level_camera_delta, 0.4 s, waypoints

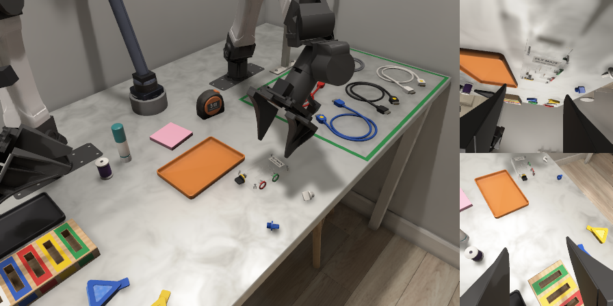R -270 346 405, 76 63 14, 37 -26 -89, 75. L 87 444 556, -53 72 -44, 63 0 -77, 75. Camera 513, -1 64 76, 100 2 0

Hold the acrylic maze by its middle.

R500500500 L492496494494507499500
